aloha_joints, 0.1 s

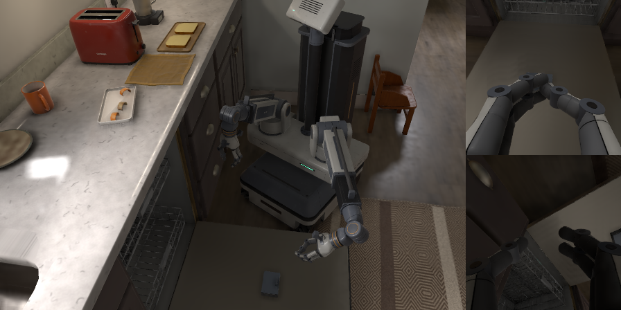R joints -11 118 15 -3 -113 -83, 448 -106 528, 11 -3 -99, -5 100 -3, 39, tips 0 -28 145, 12 27 146, -12 27 146. L joints 41 87 117 53 -91 -8, 570 368 396, 50 -63 -60, -81 -59 -5, 0, tips 0 4 142, 12 -2 145, -12 -2 145. Torso joints 53. Camera 1281 789 1682, -51 -53 -68, -67 74 -7
[0.724, 1.520, 0.117, 0.929, -1.592, -0.134, 0.00, 0.000, 0.004, 0.142, 0.012, -0.002, 0.145, -0.012, -0.002, 0.145, -0.195, 2.062, 0.015, -0.055, -1.970, -1.454, 0.31, 0.000, -0.028, 0.145, 0.012, 0.027, 0.146, -0.012, 0.027, 0.146, 0.053]

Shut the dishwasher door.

[0.806, 1.478, 0.134, 0.868, -1.643, -0.225, 0.00, 0.000, 0.008, 0.143, 0.012, -0.004, 0.146, -0.012, -0.005, 0.147, -0.195, 2.062, 0.015, -0.056, -1.970, -1.454, 0.31, 0.000, -0.029, 0.145, 0.012, 0.028, 0.146, -0.012, 0.028, 0.146, 0.053]
